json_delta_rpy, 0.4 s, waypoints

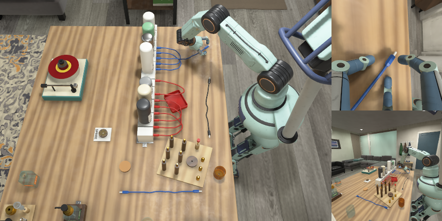R 234 -491 24, -56 -37 -74, -78 53 33, 54, tips 0 -35 144, 29 17 147, -30 21 146. Base. Camera 462 810 1469, 1 -50 -87, -100 0 0

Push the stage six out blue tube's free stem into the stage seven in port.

{"arm": {"position": {"x": -0.4, "y": -0.1, "z": -3.3}, "rotation": {"roll": 0.2, "pitch": 0.1, "yaw": 0.0}, "grip": 0.00, "thumb": {"thumb_x": 0.0, "thumb_y": 22.4, "thumb_z": -7.1}, "index": {"index_x": -30.0, "index_y": -18.2, "index_z": -16.7}, "middle": {"middle_x": 32.2, "middle_y": -21.9, "middle_z": -16.4}}, "base": {"forward": 0.1, "left": 0.0, "turn_left": 0.0}}
